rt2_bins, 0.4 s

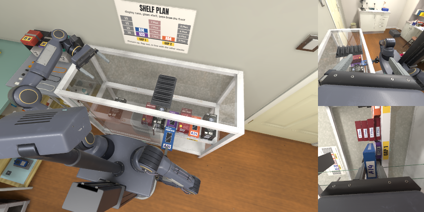R 216 -271 674, 100 1 0, 0 0 -100, 29. L 397 143 1356, -27 -86 -43, -95 30 0, 110. Base. Camera -29 -273 1949, 43 11 -90, 23 -97 -1

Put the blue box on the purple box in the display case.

0 184 128 124 129 128 126 199 128 128 128 128 128 128 0 128 128 128
